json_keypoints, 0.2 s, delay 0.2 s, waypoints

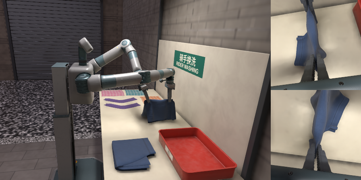R 799 -34 201, 7 0 -100, 0 100 0, 8. L 604 -33 203, 38 -1 -93, -1 -100 1, 8. Base. Camera 169 -1550 775, 19 94 -29, 98 -19 4
{"right": {"points": [790.7, -34.1, 321.0, 799.4, -47.8, 201.3, 799.5, -20.0, 201.3]}, "left": {"points": [558.4, -32.4, 313.7, 603.9, -47.4, 202.7, 604.1, -19.6, 202.6]}, "base": [0.0, 0.0, 0.000]}

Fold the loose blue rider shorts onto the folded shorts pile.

{"right": {"points": [791.0, -33.3, 348.7, 800.0, -45.6, 229.1, 800.0, -21.4, 229.1]}, "left": {"points": [559.0, -32.5, 341.2, 604.2, -47.1, 230.1, 604.5, -19.7, 230.0]}, "base": [-0.2, 0.0, 0.000]}
